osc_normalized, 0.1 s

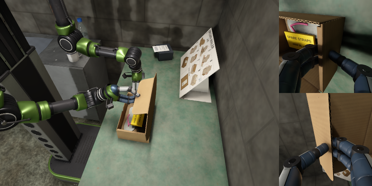R 479 -3 217, 99 11 -10, -10 0 -100, 0, tips 0 -2 141, 12 10 146, -12 11 147. L 455 122 71, 11 -54 -83, 8 84 -53, 5, tips 0 14 142, 12 -8 145, -12 -8 146. Base. Camera 577 -499 804, -12 65 -75, 98 17 0

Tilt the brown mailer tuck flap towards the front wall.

[0.006, -0.002, 0.078, 0.005, 0.138, 0.001, 1.00, 0.000, 0.000, 0.000, 0.000, 0.000, 0.000, 0.000, 0.000, 0.000, 0.000, 0.000, 0.000, 0.000, 0.000, 0.000, 1.00, 0.000, 0.000, 0.000, 0.000, 0.000, 0.000, 0.000, 0.000, 0.000, 0.000, 0.000, 0.000]
